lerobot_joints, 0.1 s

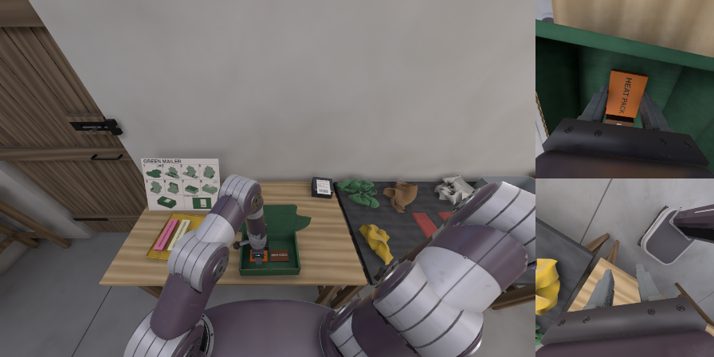R joints 56 12 31 130 0 7 -101, 193 -383 149, -1 1 -100, -71 70 1, 40. L joints -26 55 13 105 1 7 -65, 382 33 22, 0 0 -100, 100 0 0, 54. Torso joints 767. Base. Camera 25 -3 848, 73 -1 -69, -1 -100 0
{"right_j1.pos": 55.6, "right_j2.pos": 12.4, "right_j3.pos": 30.9, "right_j4.pos": 129.8, "right_j5.pos": 0.2, "right_j6.pos": 7.4, "right_j7.pos": -101.1, "right_grip.pos": 43, "left_j1.pos": -25.7, "left_j2.pos": 54.6, "left_j3.pos": 13.2, "left_j4.pos": 105.4, "left_j5.pos": 0.5, "left_j6.pos": 6.8, "left_j7.pos": -64.6, "left_grip.pos": 58, "t1.pos": 767.5, "forward.pos": 0.0, "left.pos": 0.0, "turn_left.pos": 0.0}

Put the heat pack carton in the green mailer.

{"right_j1.pos": 55.6, "right_j2.pos": 12.4, "right_j3.pos": 30.9, "right_j4.pos": 129.7, "right_j5.pos": 0.1, "right_j6.pos": 7.4, "right_j7.pos": -101.0, "right_grip.pos": 43, "left_j1.pos": -25.7, "left_j2.pos": 54.9, "left_j3.pos": 13.3, "left_j4.pos": 105.1, "left_j5.pos": 0.4, "left_j6.pos": 6.8, "left_j7.pos": -64.5, "left_grip.pos": 78, "t1.pos": 767.5, "forward.pos": -0.1, "left.pos": -0.1, "turn_left.pos": 0.0}
